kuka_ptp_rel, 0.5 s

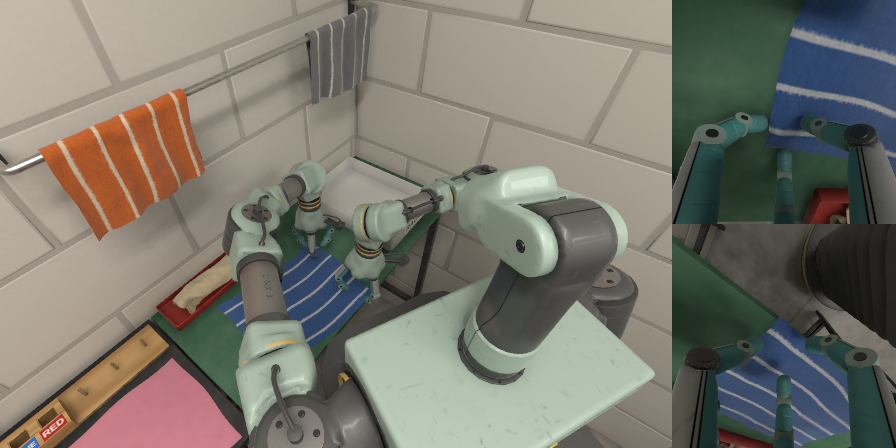R joints 75 25 -88 120 107 -107 3, 395 -43 855, 5 9 -99, -59 81 5, 52, tips 0 -34 146, 30 17 147, -29 17 147. L joints 89 -2 -113 49 135 -92 52, 586 6 836, -9 4 -99, -91 40 10, 42, tips 0 29 146, 25 -14 146, -25 -14 146. Torso joints 347. Base. Camera -64 210 1625, 64 -27 -72, -42 -91 -3

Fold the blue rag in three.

R: PTP_REL {A1 0.07, A2 0.00, A3 -0.06, A4 0.25, A5 -0.02, A6 -0.03, A7 0.26}
L: PTP_REL {A1 0.16, A2 0.18, A3 -0.05, A4 0.57, A5 -0.10, A6 0.17, A7 0.28}
L: GRIP(32.9)
L: SET_thumb({thumb_x 0.0, thumb_y -0.6, thumb_z 0.7})
L: SET_index({index_x -3.7, index_y 1.8, index_z 0.0})
L: SET_middle({middle_x 3.0, middle_y 2.1, middle_z 0.0})
